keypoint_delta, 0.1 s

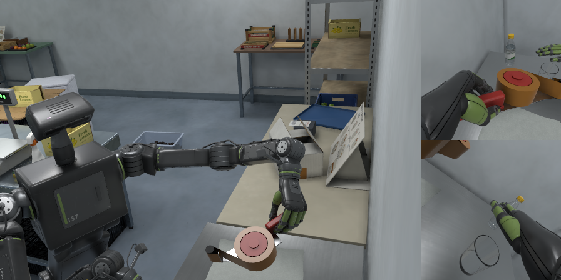R -167 843 732, 28 95 -13, 86 -31 -41, 30, tips 55 104 74, 27 143 96, 5 153 102, -18 145 98, -40 123 85. L 116 719 935, -45 89 -13, -31 -2 95, 15, tips 17 -32 124, 19 -63 126, 4 -60 126, -12 -54 121, -27 -56 108. Base. Camera 1845, -4 42 90, 100 9 0

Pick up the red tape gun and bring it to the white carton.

R500500499t500500500i500500500r500500499l500500500 L495497487501498491489497517t499463482i500528488m501514493r500503499l500500500 B500500500
